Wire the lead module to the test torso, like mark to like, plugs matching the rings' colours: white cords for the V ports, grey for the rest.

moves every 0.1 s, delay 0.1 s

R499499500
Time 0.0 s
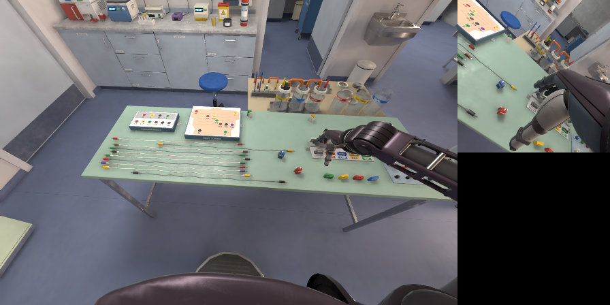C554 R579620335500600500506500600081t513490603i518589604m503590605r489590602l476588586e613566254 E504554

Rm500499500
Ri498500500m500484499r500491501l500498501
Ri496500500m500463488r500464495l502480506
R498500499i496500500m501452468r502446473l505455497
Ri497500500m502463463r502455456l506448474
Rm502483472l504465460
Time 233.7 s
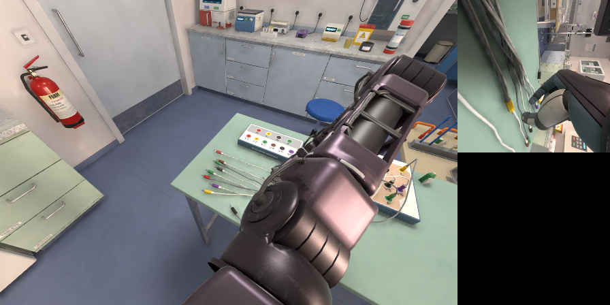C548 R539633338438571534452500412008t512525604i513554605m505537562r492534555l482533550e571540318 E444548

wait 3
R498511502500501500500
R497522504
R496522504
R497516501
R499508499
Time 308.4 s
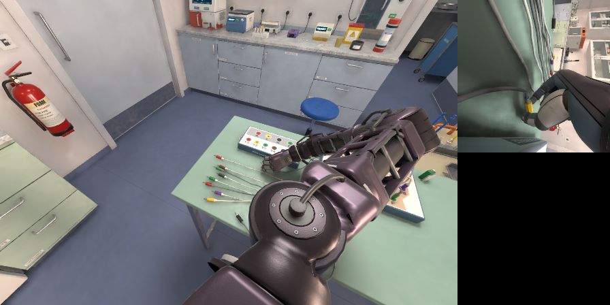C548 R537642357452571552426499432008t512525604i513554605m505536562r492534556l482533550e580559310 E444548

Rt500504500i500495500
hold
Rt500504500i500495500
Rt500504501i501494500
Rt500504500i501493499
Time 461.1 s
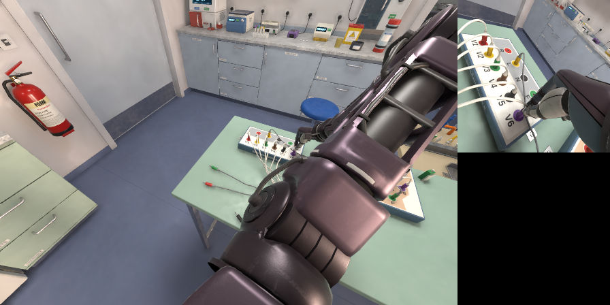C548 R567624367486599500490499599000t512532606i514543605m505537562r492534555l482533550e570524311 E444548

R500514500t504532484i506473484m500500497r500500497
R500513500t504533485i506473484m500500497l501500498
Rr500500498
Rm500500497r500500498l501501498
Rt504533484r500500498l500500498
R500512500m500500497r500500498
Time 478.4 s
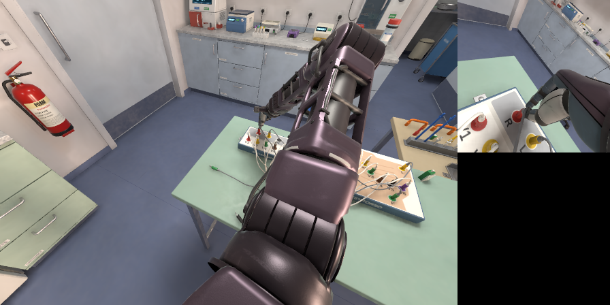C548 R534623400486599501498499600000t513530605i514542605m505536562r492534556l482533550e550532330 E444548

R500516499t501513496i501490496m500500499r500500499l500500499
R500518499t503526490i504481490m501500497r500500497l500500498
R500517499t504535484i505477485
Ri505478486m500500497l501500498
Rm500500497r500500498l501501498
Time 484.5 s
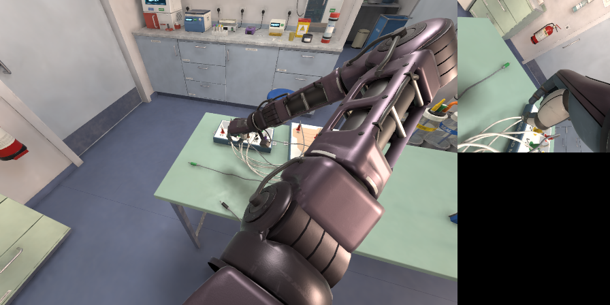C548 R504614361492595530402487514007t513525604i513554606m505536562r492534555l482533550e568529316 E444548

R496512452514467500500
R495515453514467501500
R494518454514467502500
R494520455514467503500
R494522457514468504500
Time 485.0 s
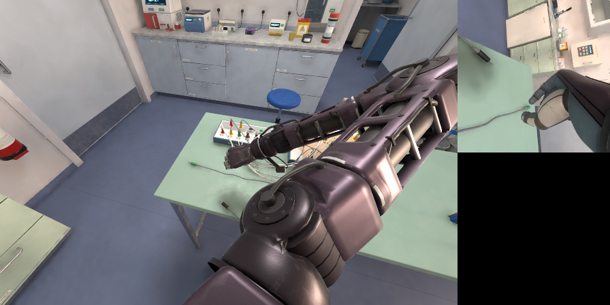C548 R501620336467584543413491452007t513525604i513554606m505536562r492534555l482533550e577538310 E444548

R493523460512472504500
R492522463509478504500
R493519468506484503500
R494515475504490502500
R496508486
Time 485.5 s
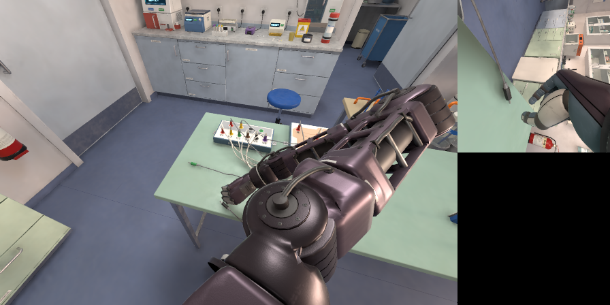C548 R497631316442572538444499417007t513525604i513554606m505536562r492534555l482533550e578550311 E444548

hold
R499501499
hold
R499500500
hold
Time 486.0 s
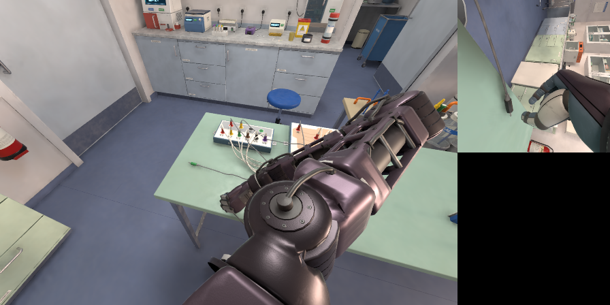C548 R496634312440571537447500415007t513525604i513554606m505536562r492534555l482533550e578552312 E444548

hold
hold
R499501500
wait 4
Re496497504
Re493495507
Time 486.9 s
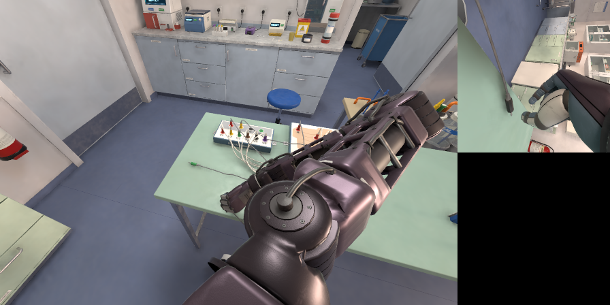C548 R496634312440571537447500415007t513525604i513554606m505536562r492534555l482533550e578552312 E444548

Re494493507
Re494493507
Re494493507
Re494493507
Re493494507
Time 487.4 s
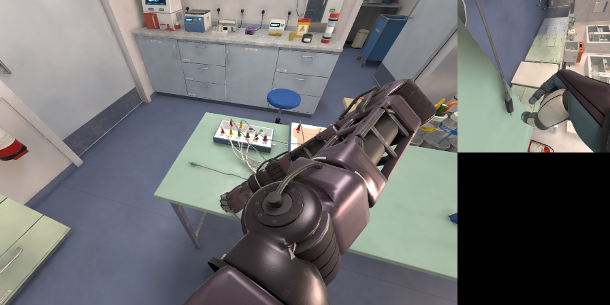C548 R496634312440571537447500415007t513525604i513554606m505536562r492534555l482533550e574549316 E444548

Re492493508
Re492493508
Re490493509
Re490492509
Re490494508
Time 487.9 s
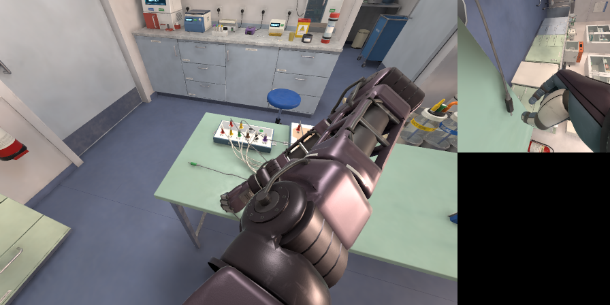C548 R496634312440571537447500415007t513525604i513554606m505536562r492534555l482533550e570546320 E444548

Re489493509
Re488494509
Re489495508
R499502500501501500500e491498507
R499508501501507500500e497508504
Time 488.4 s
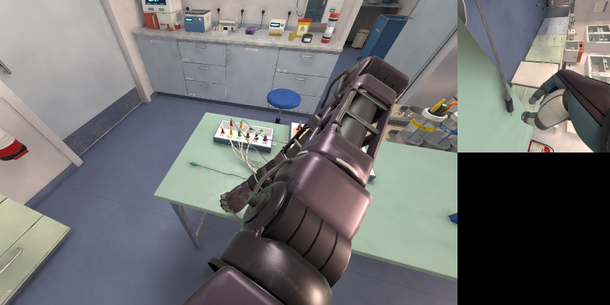C548 R496634312440571537447500415007t513525604i513554606m505536562r492534555l482533550e564543325 E444548

R498514502500512500500
R498516501500513500500
R499515501500511500500
R499512500500506499500
R499508499
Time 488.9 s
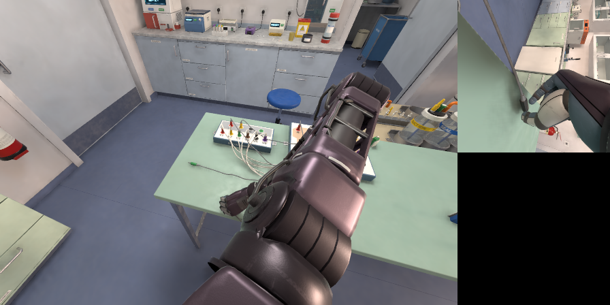C548 R496641314448571548432500426007t513525604i513554606m505536562r492534555l482533550e563550327 E444548

R499504499
hold
Rt500501500i500496500
Rt500504500i501494500
Ri501493500
Rt500504500i501492499
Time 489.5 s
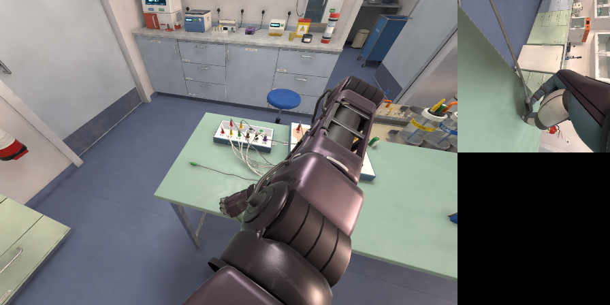C548 R496643314448571548432500427006t512526604i513553606m505536562r492534555l482533550e562552328 E444548

Rt500504500i501491499
Rt500502499i501493498
Rt501507498i502490497m500500499r500500499l500500499
Rt501511496i502487494m500500497r500500497l501500498
Rt502513496i502490496
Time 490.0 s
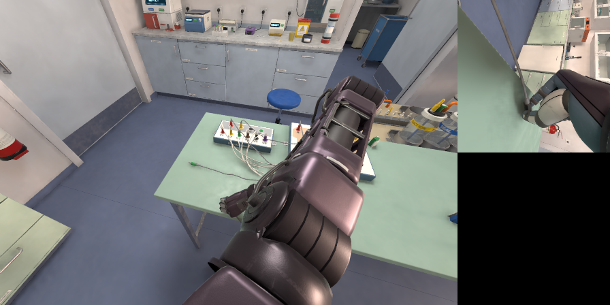C548 R496643314448571548432500427002t512527605i513547606m505536562r492534555l482533550e562552328 E444548

R499497500m500500497l501500498
R499491500m500500497r500500498l500500498
R499483499t501508498i501491497r500500498
R499477498t501504499i500495498m500500497r500500498l500500498
R499481499t501505498r500501498l500501498
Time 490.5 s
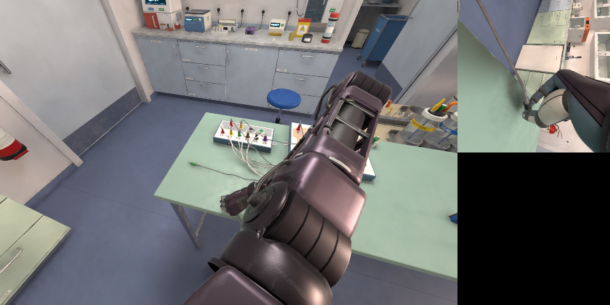C548 R496639313448571548432500427001t512528604i514548606m505536558r492534552l482533547e564549326 E444548

Rl500501499
hold
Rm500500501
Rt501506499r499500501l500500501
R500496505499502500500t501510498i502490497m500501500r499500500l501500500
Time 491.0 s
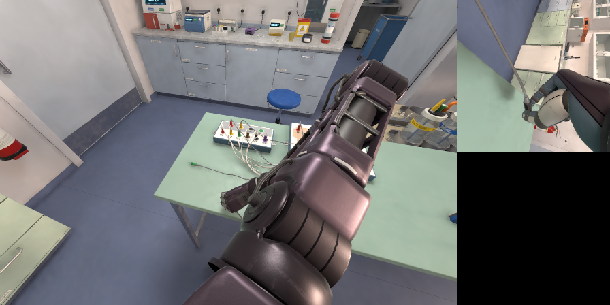C548 R496634314448571548432500427002t513528604i513548606m506537556r492535550l482534545e565544324 E444548

R503490514497504500500t501511497i502489496m500501498r500501499l500500499
R505484523493507500500m500500498r500501498
R507481529490512500500m500500498l500500498
R507479534486517500500m500500498r500501498
R507479535481521501500
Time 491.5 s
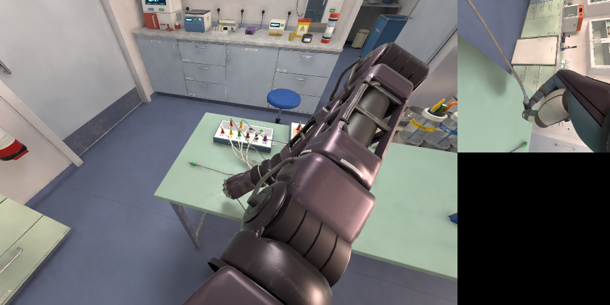C548 R499628323454575547424494435002t513528604i514548606m506537555r492535549l482534544e565536322 E444548

R508480536479524502500
R509481538478525502500t501511496l500501499
R510483539477526503500
R510486539478526504500
R510489540478526505500t501513495i502486495
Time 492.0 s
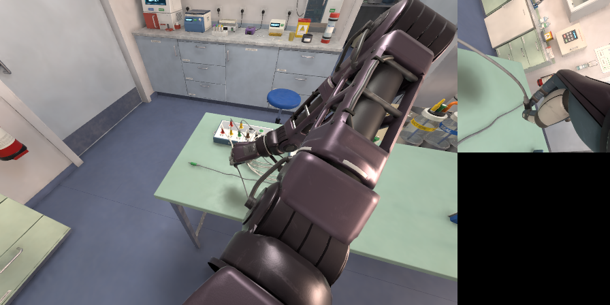C548 R505618343468590531406474479002t513529604i514548606m506537553r492536547l482535543e560523320 E444548

R511491541478526506500t502516495i503484494
R512493541479525507500t502518494i503482493
R512494541479526507500t502520492i503480491
R512495541479526508500t503521491i501477489
R513496540479525509500t505521491
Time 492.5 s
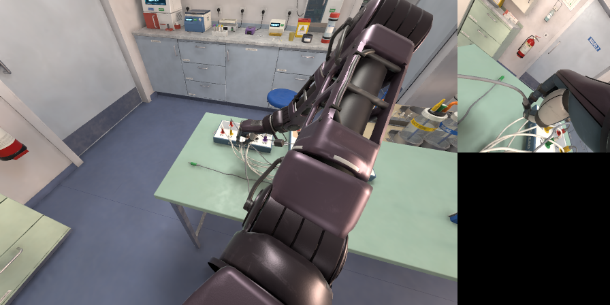C548 R511614364467594508413467536000t511530604i517548606m506537553r492536547l482535542e554523323 E444548

R514497540480525510500t507521491
R514497540480526510500
R514498539480526511500
R515498539481526512500
R515499540482525512500
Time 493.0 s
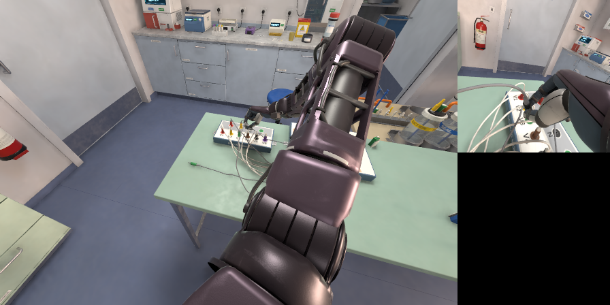C548 R518612386450586491446477581000t512530604i514548606m506537553r492536547l482535542e551530329 E444548

R515501538483524512500
R514507534486521510500
R512515530489517509500
R509521519493512506500
R506524508496508504500
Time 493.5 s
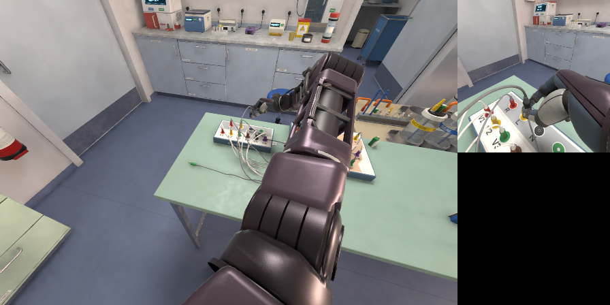C548 R526615407429570492487498599000t513530604i514548606m506537553r492536547l482535542e552550334 E444548

R501522501498504502500t505521491i503479490
R500516499t505515494i502485494
R500509498t504510496i501490496m500501499
hold
Rt500510497
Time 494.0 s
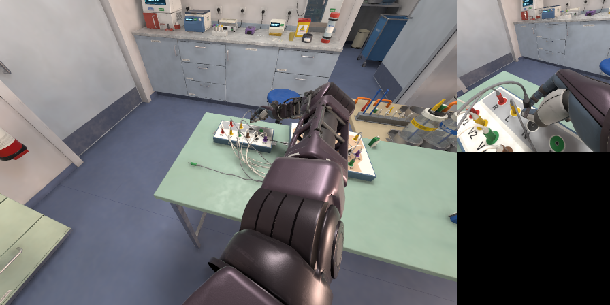C548 R527624408427568494492500600001t516529604i514548606m506538553r492536547l482535542e554559332 E444548

hold
R499499498
hold
hold
hold
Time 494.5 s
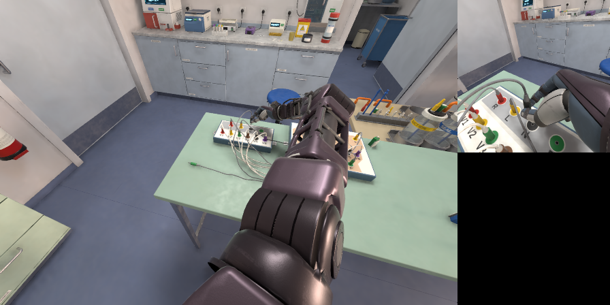C548 R527624408427568494492500600002t516529604i513548606m506538552r492536547l482535542e554559332 E444548

hold
R500506497503500499500t499511497
R502512497506500498500
R502512497
R500509498
R499506498
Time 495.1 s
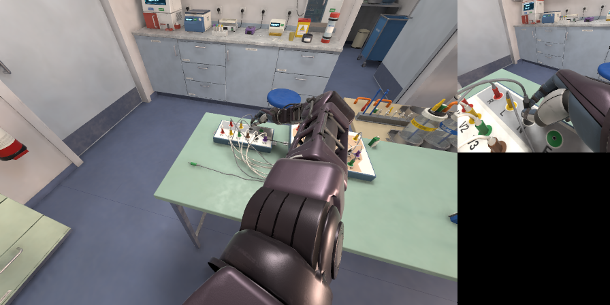C548 R527629408428570497492495600002t515529605i513548606m506538552r492536547l482535542e556563331 E444548

R499504498
R499503498
R499502498
Rt499511496
Rt499512495i502488496
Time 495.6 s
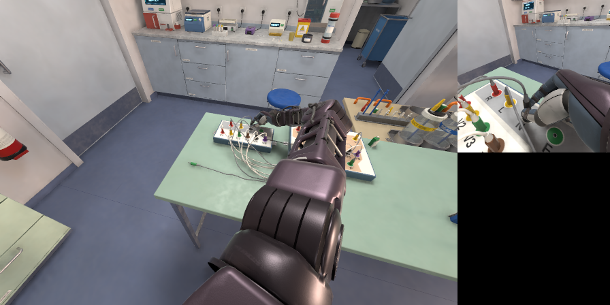C548 R527631408428569498492495600002t515529605i513548606m506538552r492536547l482535542e557567331 E444548

Rt499514494i502486495
Rt499516494i503484494
Rt499517493i503481492
R499500497t500520492i504477490
R499501498t499518493i501480491
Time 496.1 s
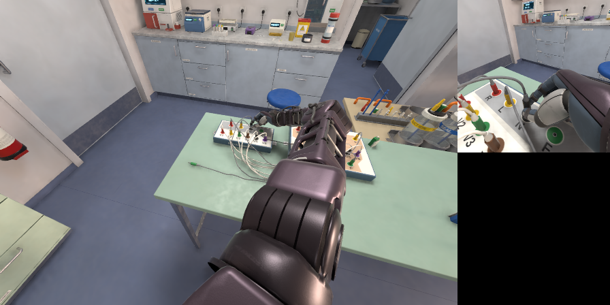C548 R527631408428569497492495600001t515530604i517548606m506538552r492536547l482535542e557567330 E444548

R499502499t500520492i501478490
Rt501521491i503477489
hold
hold
R498501497
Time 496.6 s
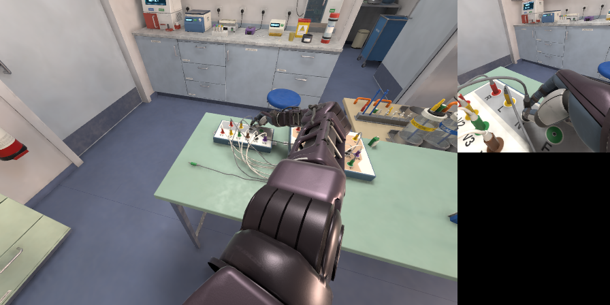C548 R528631408428569498492495600001t514530604i514548606m506538552r492536547l482535542e557568330 E444548

hold
R498503497
R499505497
hold
hold
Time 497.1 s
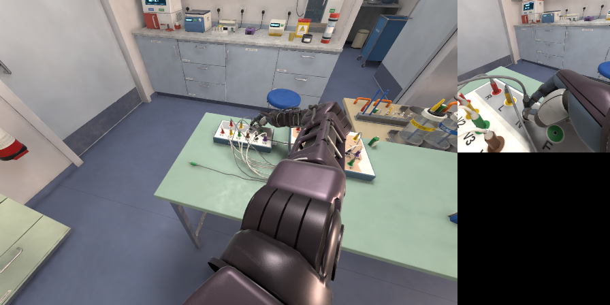C548 R528632408428569498492495600000t514530604i515548606m506538552r492536547l482535542e557568331 E444548

hold
hold
R499501498
R499500498
R499502498
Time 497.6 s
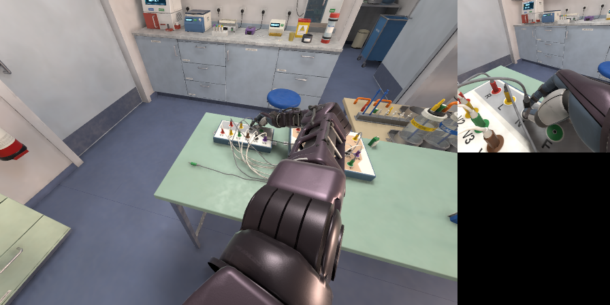C548 R528632408428569498492495600000t514530604i515548606m506538552r492536547l482535542e557569330 E444548

R499503498
R499504498
hold
hold
R498501498t501523490i503475488
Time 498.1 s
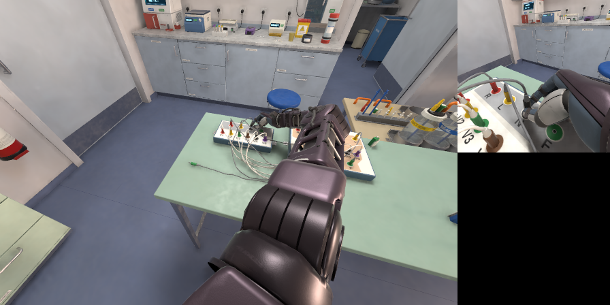C548 R528632408428569498492495600000t514530604i515548606m506538552r492536547l482535542e557570330 E444548

R498500498t501518492i502480491
Rt500506498i500493498
Rt500499500i500501500
Rt500497500i499503500
Rt500496500i500505500
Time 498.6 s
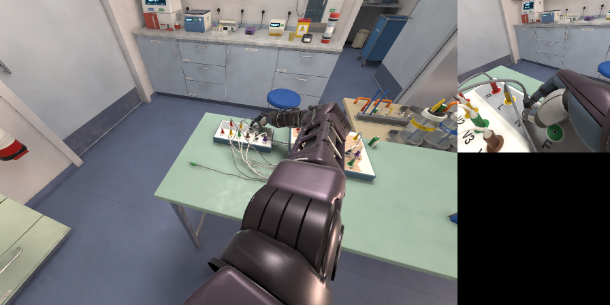C548 R528632408428569498492495600003t514529604i514550606m506538552r492536547l482535542e557569330 E444548

hold
R499498498
Rt499500500i499502499m500499504r500498502l500499503
R499496498501500499500t499500500i499500499m500499505r500499503
R498491498501500493500m500498507r500498506l501498505
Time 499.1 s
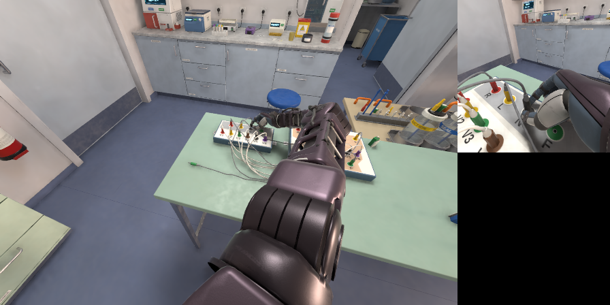C548 R528632408428570498492495600008t514526604i514554606m506538554r492535548l482534544e557569330 E444548

R495487497500500486500l500499502e482453514
R493486495500500482500t499499501m500499503r500500502e474449515
R494486496500500482500i499500500m500500502r500500502l500500501e474457510
R497485498500500483500m500500502
R498485498500500482500t500505500i500495500m500501503r500500503l501500503
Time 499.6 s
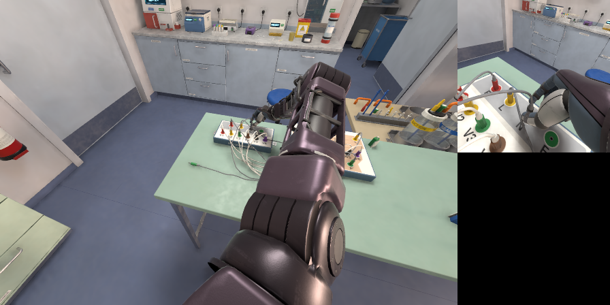C548 R527627407449586498491497599008t513525605i513554605m506536560r492534553l482533547e548548335 E444548

R498487498500500482500t500506500r500500502
R497491498500500482500t500506500i501494500
R496495498500500482500t500505500i501494500
R496497499500500484500t500505500i501495500
R497499499500500490500t500506500i501494500
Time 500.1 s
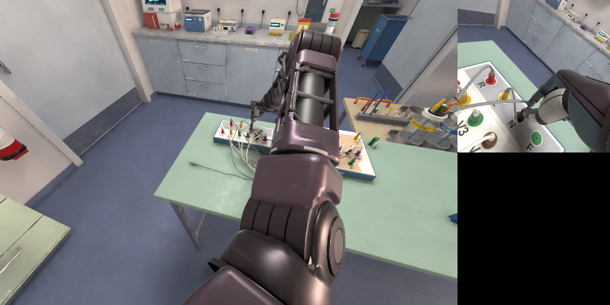C548 R526622407480598498490500600000t513531605i514548606m506537563r492534556l482533550e537534336 E444548

R499501499t500506500i501494499
R500504499t500507499i501494498
R501507498500500500500t500508499i501493498
R500511498t500510497i501490497m500500499
R500514499t501519492i503480492m500500497r500500498l500500498
